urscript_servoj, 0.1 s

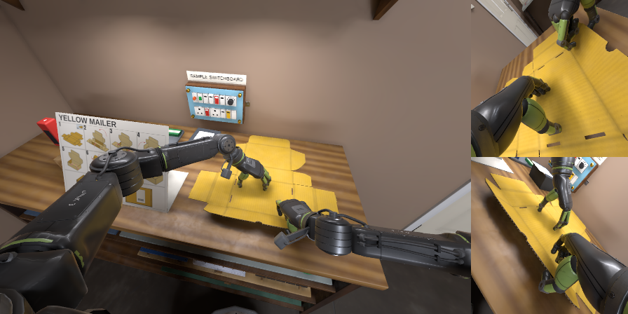R joints 69 45 -102 125 20 -60 76, 408 -78 28, 9 6 -99, 90 43 10, 25, tips 17 19 107, 17 74 108, 6 44 74, -10 40 66, -21 39 59. L joints 70 24 -86 68 102 -51 -50, 542 40 16, 1 0 -100, -14 99 0, 78, tips 11 -2 124, 21 -96 126, 4 -94 124, -12 -97 122, -28 -97 106. Torso joints 453. Base. Head 12 43. Camera 101 15 587, 71 15 -69, 20 -98 0
servoj([1.2003, 0.7802, -1.7722, 2.1864, 0.3440, -1.0491, 1.3217]) # right
rq_move(188) # right
set_thumb([0.017, 0.019, 0.107]) # right
set_index([0.017, 0.074, 0.108]) # right
set_middle([0.006, 0.044, 0.074]) # right
set_ring([-0.010, 0.040, 0.066]) # right
set_little([-0.021, 0.039, 0.059]) # right
servoj([1.2235, 0.4274, -1.5021, 1.1831, 1.7843, -0.8949, -0.8737]) # left
rq_move(47) # left
set_thumb([0.011, -0.002, 0.124]) # left
set_index([0.021, -0.096, 0.126]) # left
set_middle([0.004, -0.094, 0.124]) # left
set_ring([-0.012, -0.097, 0.122]) # left
set_little([-0.028, -0.097, 0.106]) # left
set_torso([0.453])
set_base([0.000, 0.000, 0.0000])
set_head([0.2019, 0.7589])

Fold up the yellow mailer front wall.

servoj([1.2801, 0.7712, -1.7593, 2.1578, 0.4519, -1.0303, 1.2807]) # right
rq_move(192) # right
set_thumb([0.016, 0.020, 0.106]) # right
set_index([0.016, 0.074, 0.108]) # right
set_ring([-0.010, 0.040, 0.065]) # right
servoj([1.1942, 0.4255, -1.5050, 1.1605, 1.7919, -0.8926, -0.9051]) # left
rq_move(36) # left
set_thumb([0.015, 0.002, 0.124]) # left
set_index([0.021, -0.095, 0.125]) # left
set_middle([0.004, -0.096, 0.125]) # left
set_base([0.000, 0.000, 0.0003])
